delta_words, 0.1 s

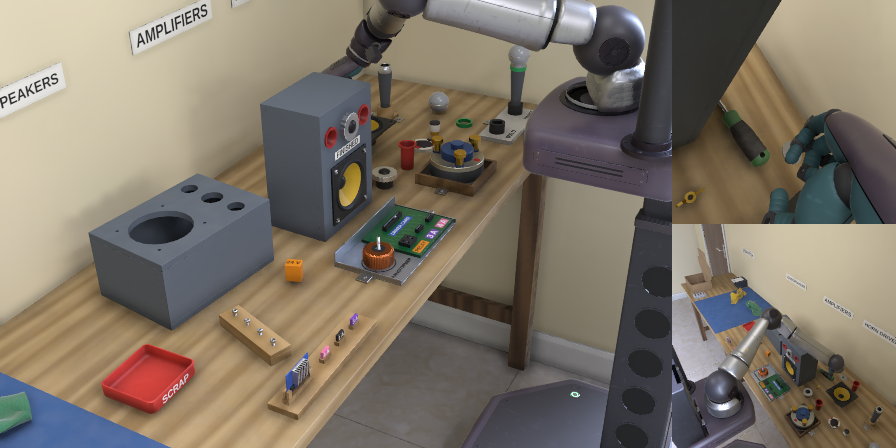R -30 773 1740, 1 100 -1, -100 1 0, 15, tips 18 26 106, 17 68 107, 6 44 75, -10 40 67, -21 39 60. Base. Camera 1691, -2 51 86, 100 3 0

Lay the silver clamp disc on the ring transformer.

R left 63 down 8 away 33 tipaway 0t500500500i500500500m500500500r500500500l500499499 B500500500
